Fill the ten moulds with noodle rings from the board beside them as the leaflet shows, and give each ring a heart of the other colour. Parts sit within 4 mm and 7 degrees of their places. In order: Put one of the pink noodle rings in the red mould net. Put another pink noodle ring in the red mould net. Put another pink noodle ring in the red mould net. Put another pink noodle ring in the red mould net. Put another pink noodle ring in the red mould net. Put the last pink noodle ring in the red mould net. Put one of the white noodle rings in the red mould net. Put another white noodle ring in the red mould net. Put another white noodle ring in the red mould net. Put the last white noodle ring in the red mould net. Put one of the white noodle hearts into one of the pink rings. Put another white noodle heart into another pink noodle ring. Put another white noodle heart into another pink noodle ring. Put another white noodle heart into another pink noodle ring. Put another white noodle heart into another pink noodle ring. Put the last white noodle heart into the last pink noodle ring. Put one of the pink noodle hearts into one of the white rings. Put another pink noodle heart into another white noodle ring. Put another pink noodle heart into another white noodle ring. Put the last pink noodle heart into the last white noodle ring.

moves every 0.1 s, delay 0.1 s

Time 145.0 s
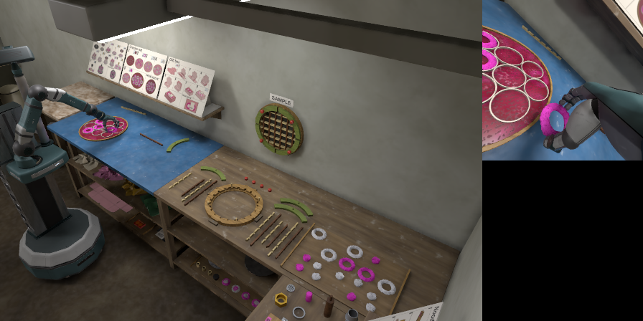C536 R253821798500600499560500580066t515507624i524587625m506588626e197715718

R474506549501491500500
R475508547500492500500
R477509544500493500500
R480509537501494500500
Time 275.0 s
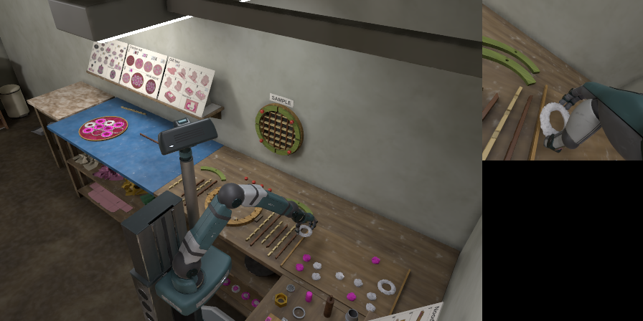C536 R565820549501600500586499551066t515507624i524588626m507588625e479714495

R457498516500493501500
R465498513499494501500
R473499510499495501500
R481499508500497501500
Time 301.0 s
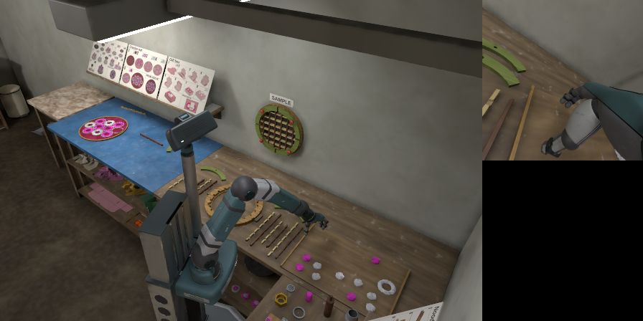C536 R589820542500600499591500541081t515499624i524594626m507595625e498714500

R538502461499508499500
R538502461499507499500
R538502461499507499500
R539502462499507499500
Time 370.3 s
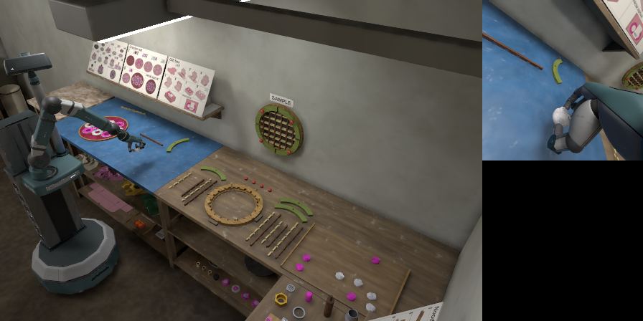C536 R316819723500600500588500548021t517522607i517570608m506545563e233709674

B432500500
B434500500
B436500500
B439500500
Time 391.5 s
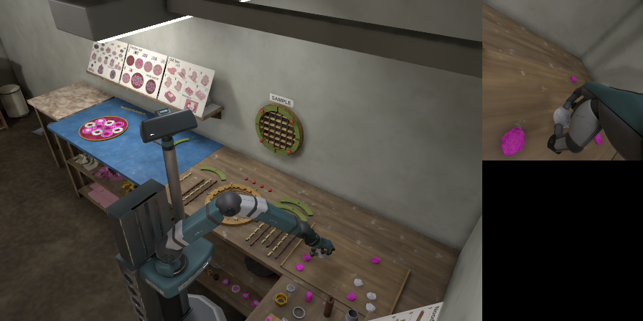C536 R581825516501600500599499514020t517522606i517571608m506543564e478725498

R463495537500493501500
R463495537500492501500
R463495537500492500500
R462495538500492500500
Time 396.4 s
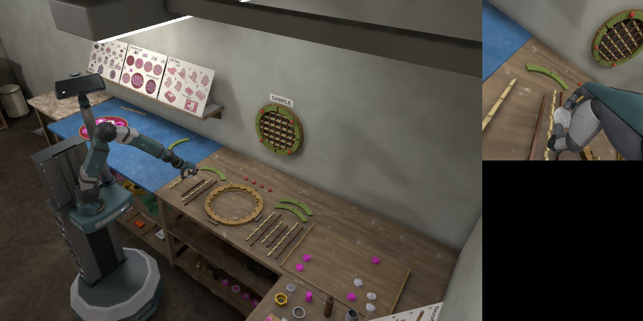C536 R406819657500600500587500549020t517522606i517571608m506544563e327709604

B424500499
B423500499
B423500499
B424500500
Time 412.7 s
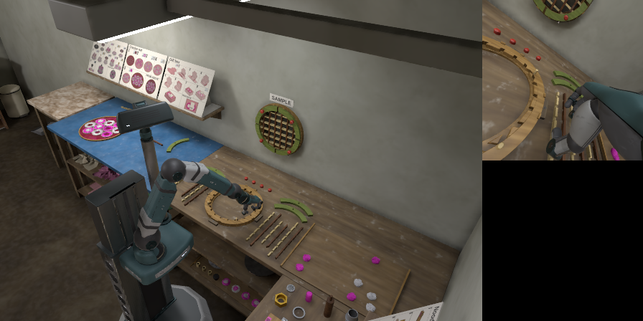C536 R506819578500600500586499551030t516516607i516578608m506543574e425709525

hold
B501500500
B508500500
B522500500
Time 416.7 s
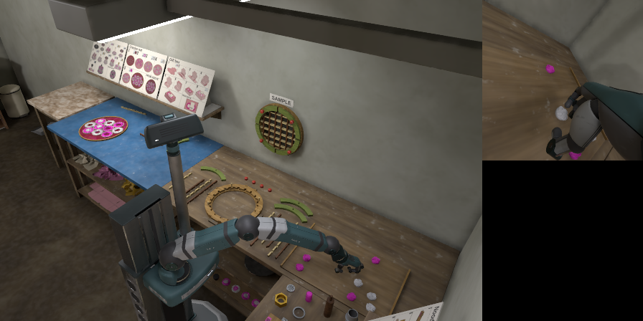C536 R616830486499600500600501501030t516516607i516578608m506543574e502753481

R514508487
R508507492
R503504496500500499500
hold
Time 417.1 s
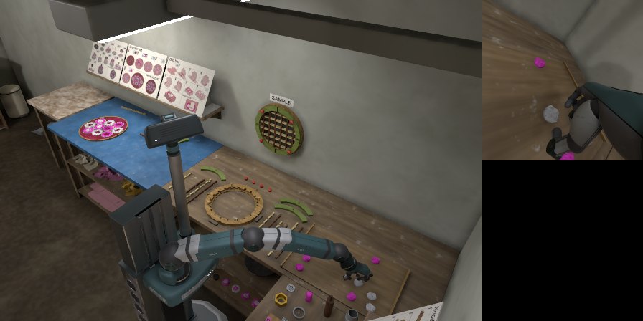C536 R620832483499600500600501500030t516516607i516578608m506543574e505761479

hold
R502501501
R504503502
R505506503
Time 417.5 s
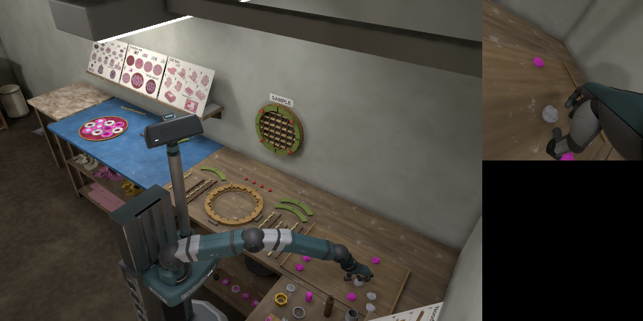C536 R621833483500600500600500500030t516516607i516578608m506543574e506763479

R506509504
R506513505500499500500
R506515504
R504514503
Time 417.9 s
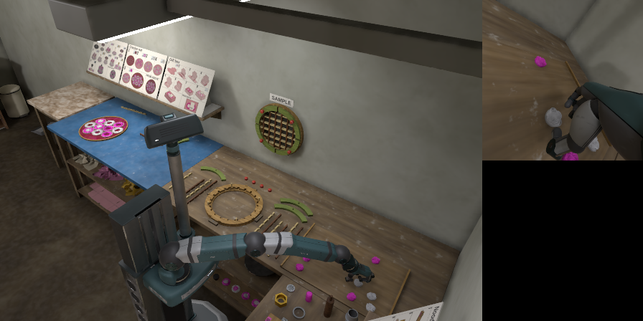C536 R624838485500600500600500501030t516516607i516578608m506543574e508772480

R502513502
R501509501
R500506500
hold
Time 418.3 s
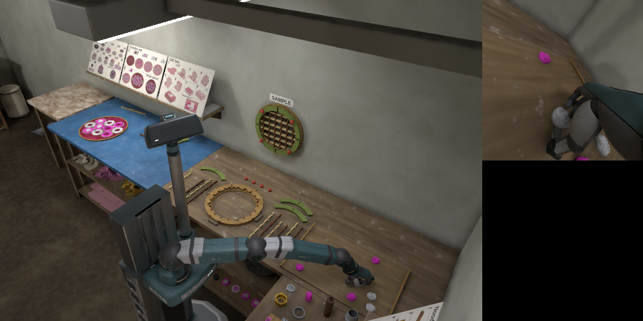C536 R624842485500600500600500501030t516516607i516578608m506543574e508776480

R500500500
hold
hold
Rt501506499i501495500
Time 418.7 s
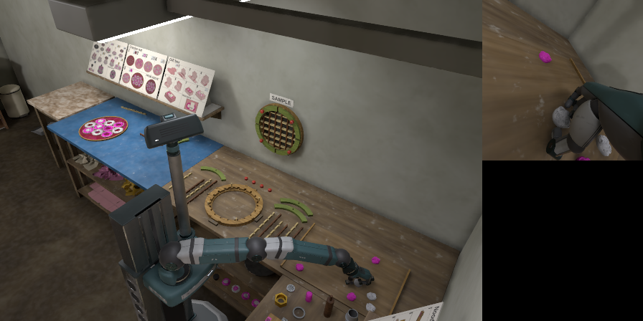C536 R624843485500600500600500501030t516516607i516578608m506543574e508776480

hold
Ri500495500
Rt500503500i500495500
Rt499497500i500499500
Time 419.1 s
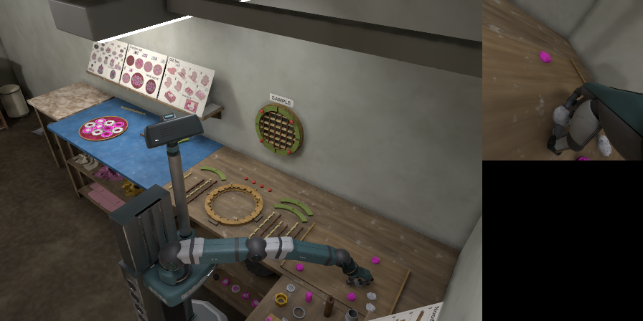C536 R624843485500600500600500501022t517521607i516573608m506543574e508776480

Rt499499500i500498499m500500499
Rt500503499i501496498m500500497
Ri501495498
R500499500m500500497
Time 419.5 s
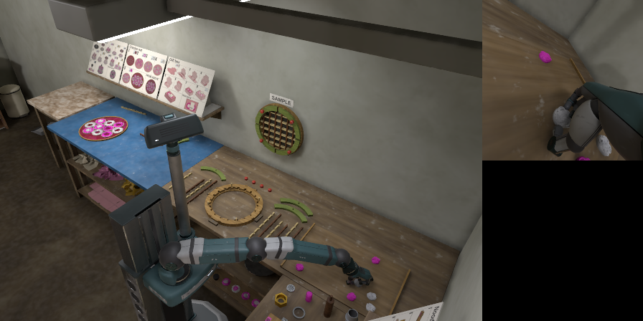C536 R624843485500600500600500501021t516521606i517571607m506543572e508776480

R500494500t501506499i501494499m500500497
R499488501m500500497
R494479504500499500500m500500497
R487473510500498500500m500500497
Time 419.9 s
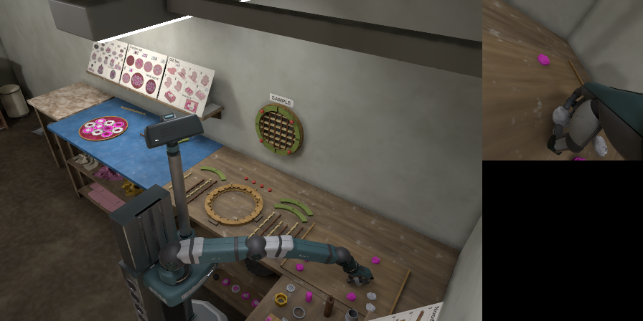C536 R623838486500600500600500501020t517522607i517570607m506544569e507770481

R477473519500497500500m500500497
R466477526500496500500
R460483530500495500500t500505498i501494498m500500497
R457487533500495501500
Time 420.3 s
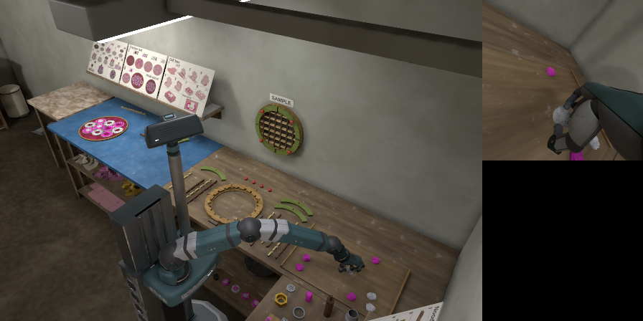C536 R608827498501600500600499508020t517522607i517570607m506544565e498745484

R457492534500494501500
R457494535500494501500m500501498
R457495535500494501500
R457495535500493501500
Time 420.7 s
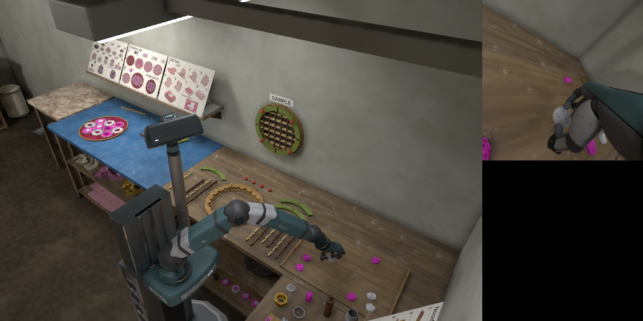C536 R589824512501600500598499517020t517522606i517570607m506545563e487729489

R457496536500493501500
R457496536500493501500
R457495536500492501500
R457495536500492501500
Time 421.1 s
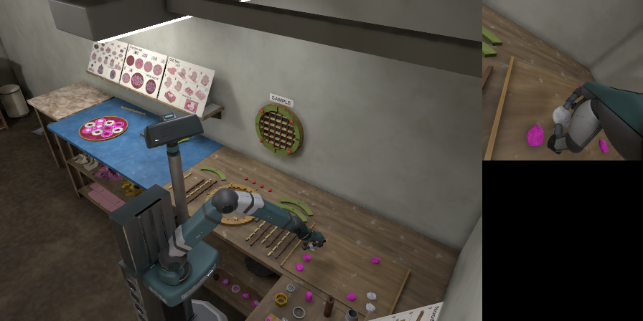C536 R572822524501600500596499527020t517522606i517570607m506545562e476719494

R457495536500492501500
R458496536500491501500
R458496535500491501500
R460495534500492501500
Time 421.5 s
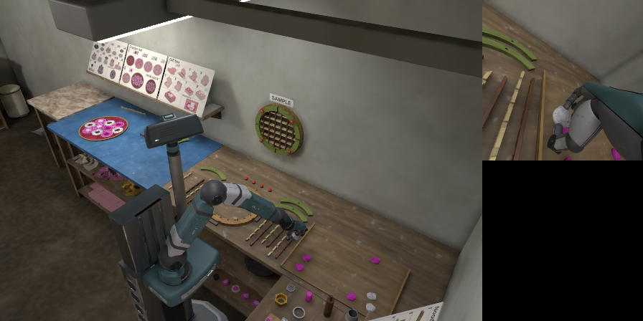C536 R552820540501600500591499541020t517522606i517570607m506545562e465712497

R466496529500493501500
R473497524500494501500
R482498517500495501500
R488499511
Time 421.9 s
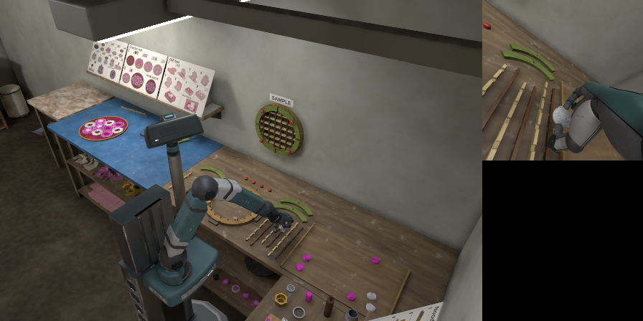C536 R542819547500600500588500548020t517522606i517570607m506545562e459710498

R494499507
hold
hold
hold
hold
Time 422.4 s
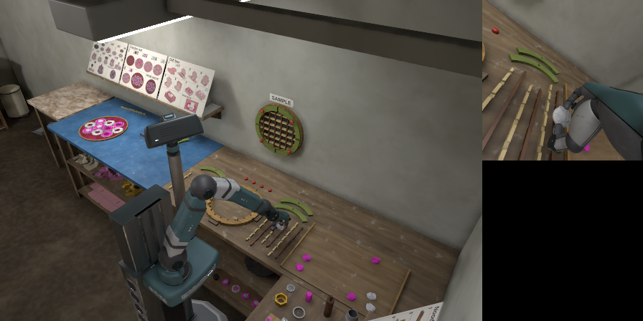C536 R540819549500600500587500548020t517522606i517570607m506545562e458709499

hold
B498500500
B495500500
B491500500
B488500500
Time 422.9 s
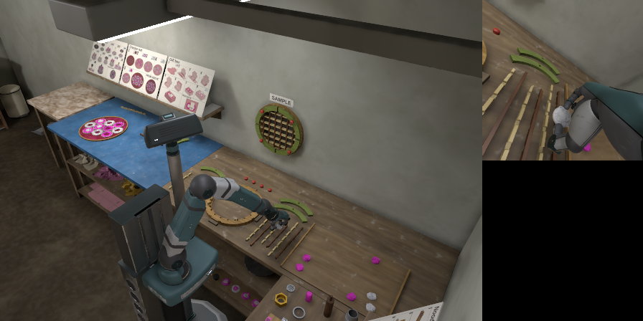C536 R539819550500600500587500548020t517522606i517570607m506545562e456709500

B484500500
B480500500
R499500500 B476500500
B473500501
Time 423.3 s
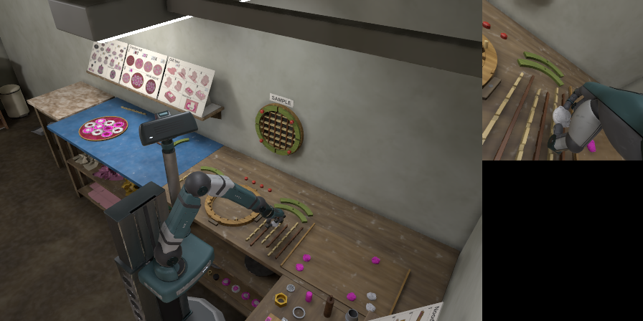C536 R531819556500600500588500548020t517522606i517570607m506545562e450709505

B470500501
B466500500
B463500500
B460500500
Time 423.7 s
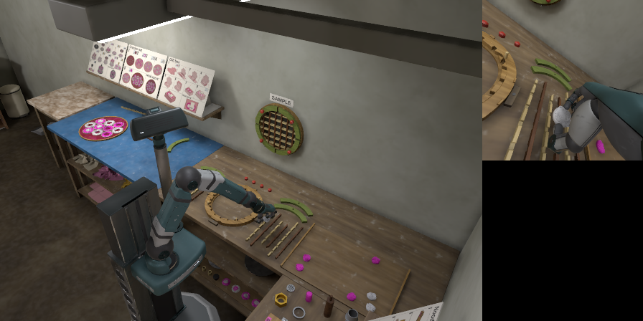C536 R521819564500600500587500548020t517522606i517570607m506545562e439709514

B457500500
B453500500
B450500501
B448500501
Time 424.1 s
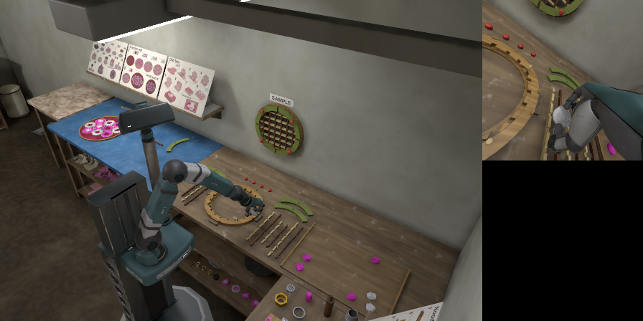C536 R505819577500600500587500549020t517522606i517570607m506545562e423709527

B445500500
B443500500
B440500500
B438500500
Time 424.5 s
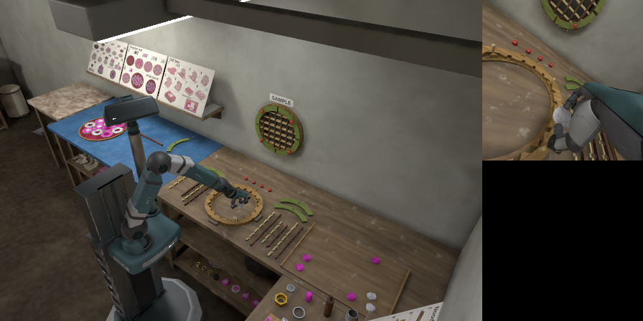C536 R486819592500600500587500549020t517522606i517570607m506545562e403709542

B436500500
B434500501
B432500501
B431500500
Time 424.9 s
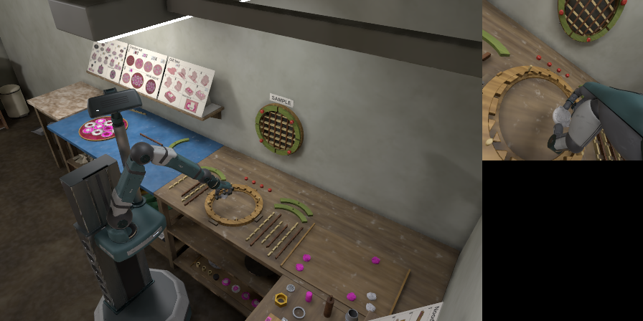C536 R460819613500600500587500549020t517522606i517570607m506545562e381709560

B429500500
B428500500
B426500501
B426500501
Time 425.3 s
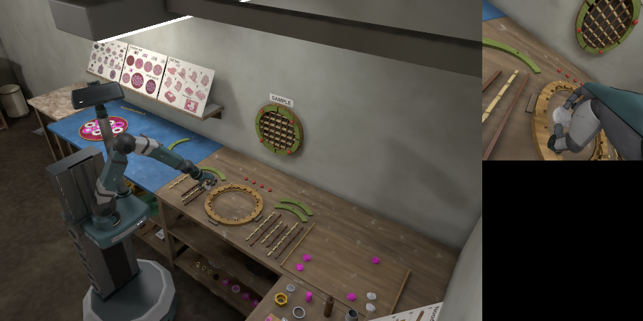C536 R438819630500600500587500549020t517522606i517570607m506545562e356709579

B425500500
B424500500
B423500500
B424500501
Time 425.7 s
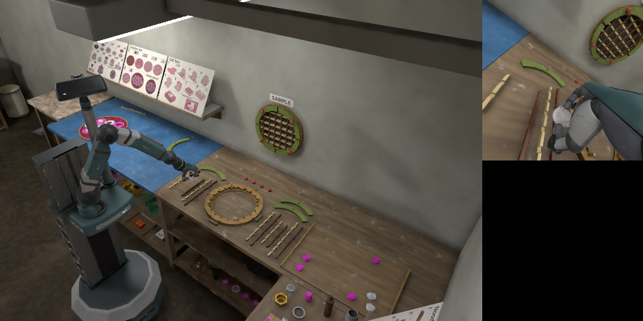C536 R412819650500600500587500549020t517522606i517570607m506545562e330709599

B423500501
B423500500
B424500500
B425500500
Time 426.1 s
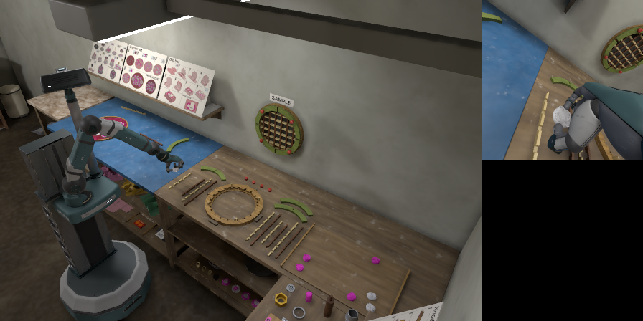C536 R383819673500600500587500549020t517522606i517570607m506545562e304709620

B425500501
B425500501
B426500500
B428500500
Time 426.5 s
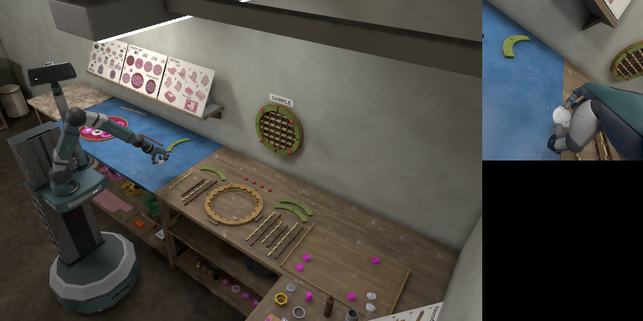C536 R357819693500600500587500549020t517522606i517570607m506545562e278709640

B430500500
B431500500
B433500500
B435500501
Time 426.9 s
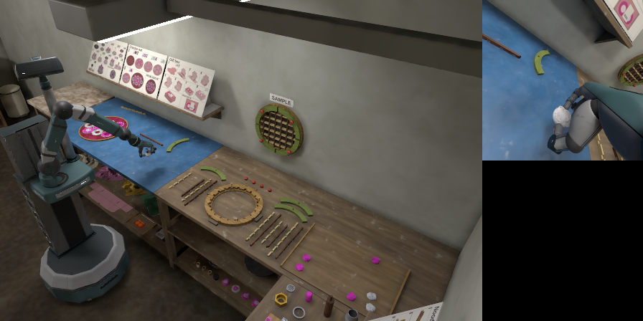C536 R334819712500600500587500549020t517522606i517570607m506545562e255709659

B436500501
B438500500
B441500500
B443500500
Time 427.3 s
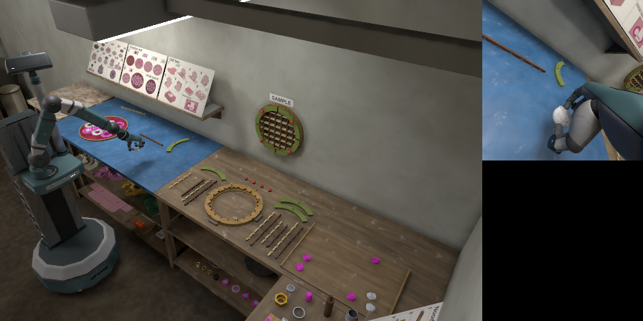C536 R315819726500600500587500549020t517522606i517570607m506545562e233709675

B445500500
B448500501
B452500501
B455500500
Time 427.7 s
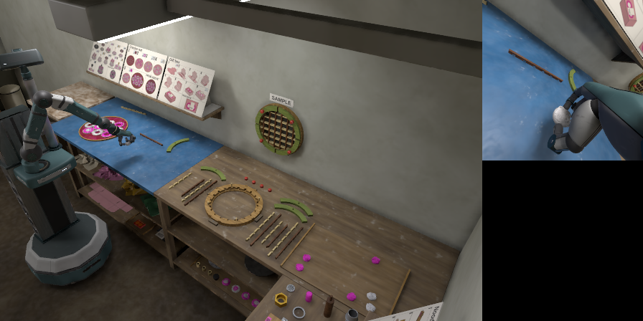C536 R297819740500600500587500549020t517522606i517570607m506545562e215709689

B457500500
B460500500
B464500500
B467500500
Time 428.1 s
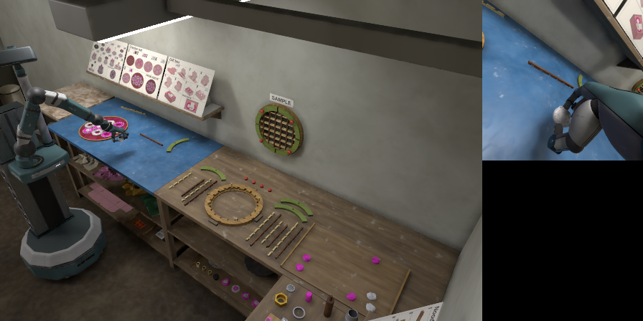C536 R282819752500600500587500549020t517522606i517570607m506545562e201709700

B470500500
B474500500
B477500500
B481500500
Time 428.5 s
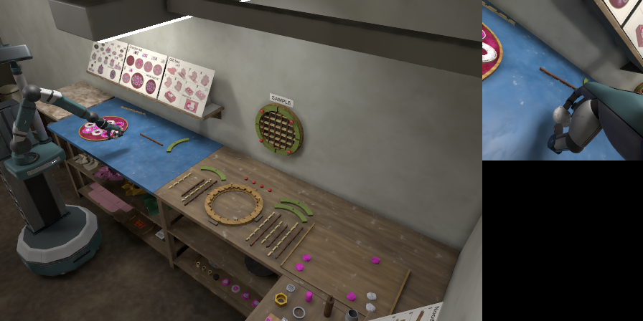C536 R274819758500600500587500549020t517522606i517570607m506545562e192709707

B485500500
B488500500
B491500500
hold
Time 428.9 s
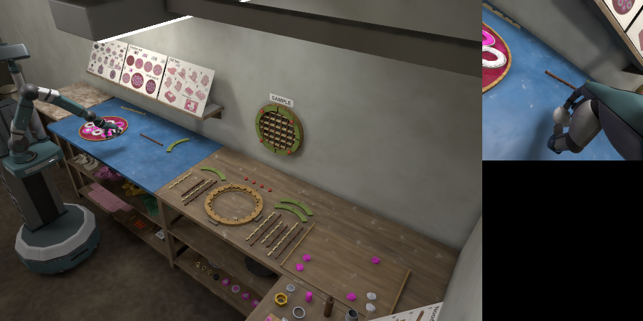C536 R269819762500600500587500549020t517522606i517570607m506545562e188709711

hold
hold
R497500505500499500500
R494501511500497500500
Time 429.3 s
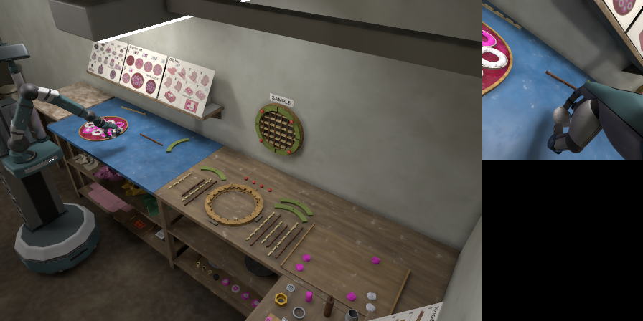C536 R268819763500600500586500550020t517522606i517570607m506545562e187709711

R490503520500495500500
R485504529500493500500
R479505538500491500500
R476507545500490500500
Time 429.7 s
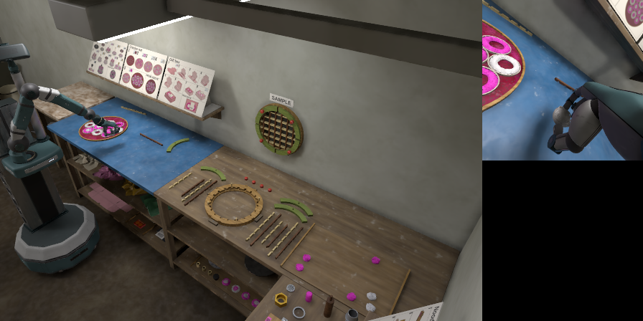C536 R263821774500600500581500558020t517522606i517570607m506545562e187710715

R474507548500489500500
R473507549501489500500
R472507550501490500500
R473507550501490500500
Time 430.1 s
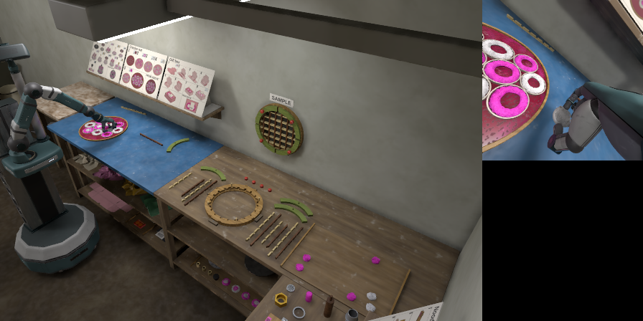C536 R250824797500600500569500572020t517522606i517570607m506545562e186714724

R473507550500490500500
R472508549500490500500
R473509548501491500500
R475509545501492500500
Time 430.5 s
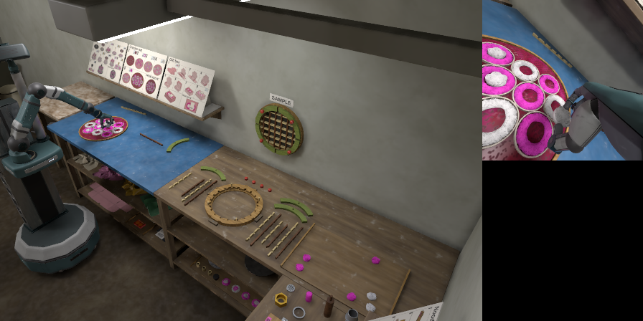C536 R240827815500600500560500580020t517522606i517570607m506545562e185719735

R479510537501493500500
R483510529500495500500
R488509519500497500500
R493508510501498500500
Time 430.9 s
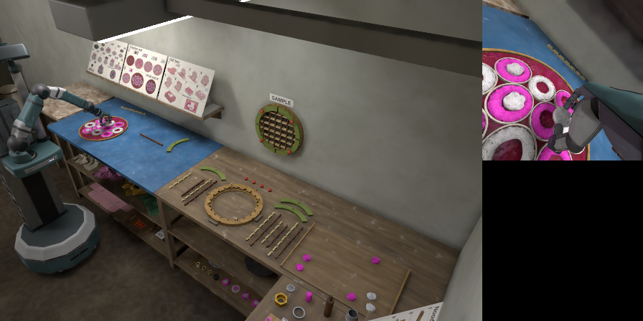C536 R233832828500600500552501585020t517522606i517570607m506545562e185724742

R497504504
hold
hold
hold
hold
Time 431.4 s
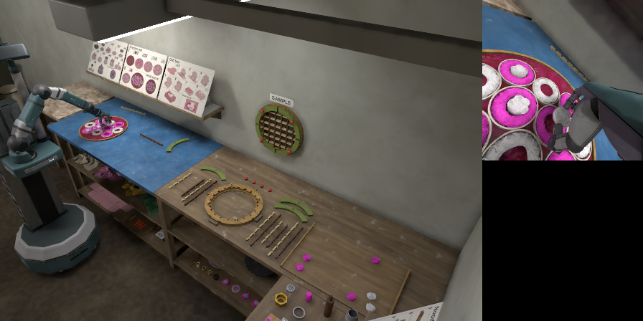C536 R232833828500600500552500585020t517522606i517570607m506545562e185725743

hold
R499500500
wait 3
R502504500
R503509500
R503512500500500500500
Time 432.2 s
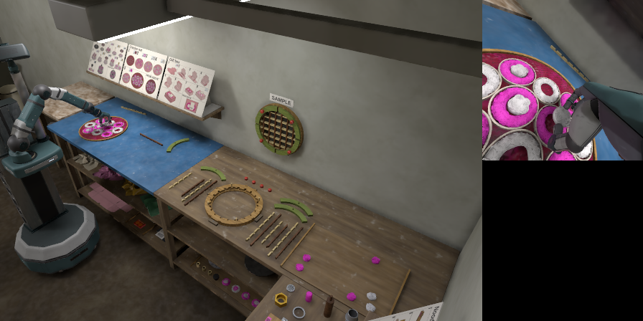C536 R233835829500600500552500585020t517522606i517570607m506545562e185726744

R503512499
R502511499
R502508500
R501505500
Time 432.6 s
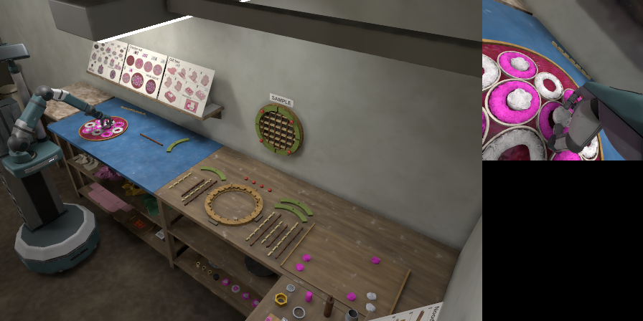C536 R234839829500600500552500585020t517522606i517570607m506545562e187729746

R500503500
hold
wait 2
R500499499t500502499i500497499
R500498499t501500500i500499500
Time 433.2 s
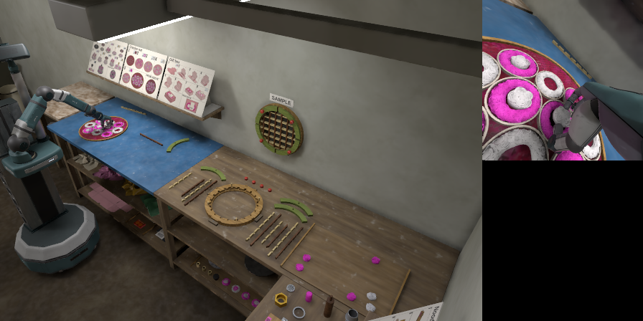C536 R234840829500600500552500585020t517522606i517570607m506545562e187729746

R500496500t500498500i500502500
R500495500t498495501i500504500
R500492500t498493501i499507500m500499503
R500488499t498494500m500499506
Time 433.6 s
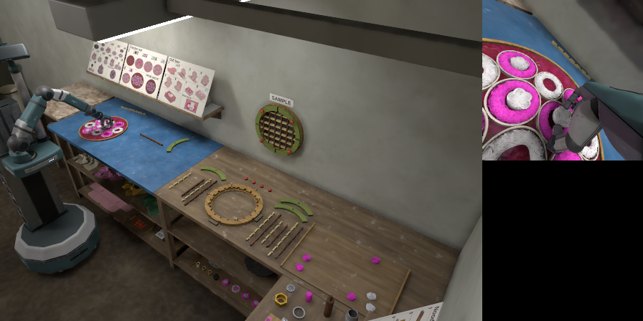C536 R234838828500600500552500585025t516519607i517574608m506545562e186728745

R501479497500501500500t500498500
R504471492500502500500i500501500m500500506
R510468481500503500500m500500506
R515470470500505500500m500500505
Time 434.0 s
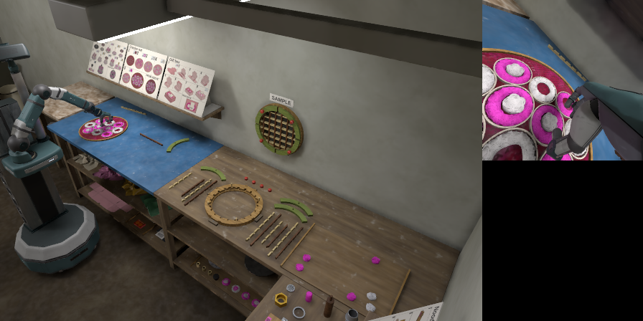C536 R235829826500600500554500584030t516516607i516578608m506543570e184722739

R520477462500507500500
R522484456499509501500m500500502
R524491453499509501500
R525495452499509500500
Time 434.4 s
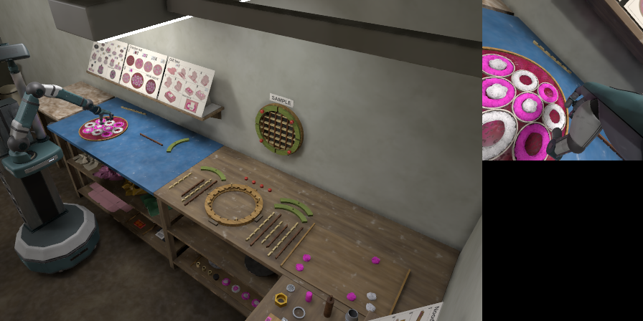C536 R244819809500600500563500577030t516516607i516578608m506543574e184714728

R526498452500510500500
R526500452500510500500
R526501451499510500500
R526500451499510500500
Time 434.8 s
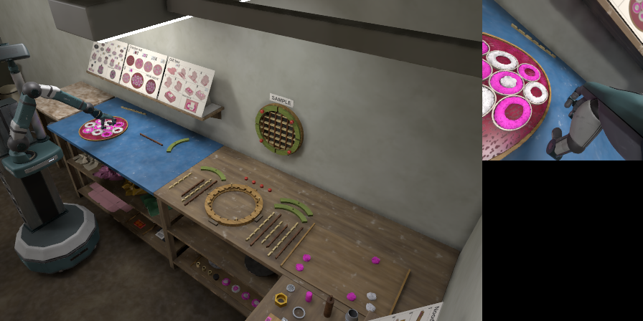C536 R255819790500600500574500567030t516516607i516578608m506543574e185711719

R526500451500511500500
R526500451500511500500
R525500453499510500500
R523500455499509500500
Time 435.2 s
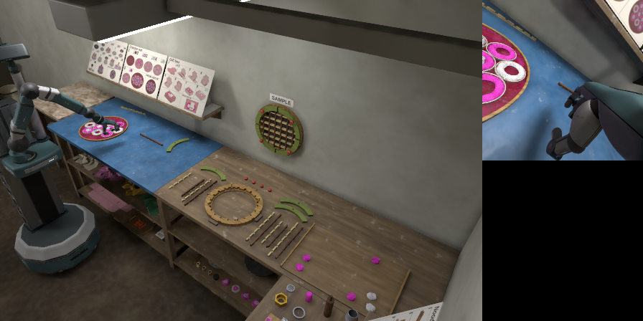C536 R267819767500600500585500553030t516516607i516578608m506543574e187710713

R519500462500508500500
R516499469500507500500
R511499478500505500500
R507500486
